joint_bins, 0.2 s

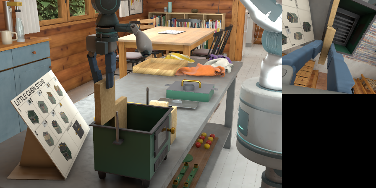R joints -22 42 75 0 63 -51, 640 242 305, 0 0 -100, -96 29 0, 19. Torso joints 241. Base. Camera 479 1291 590, 5 -96 -29, -100 -5 0

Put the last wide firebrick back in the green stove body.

128 135 134 127 113 128 0 128 128 128 128
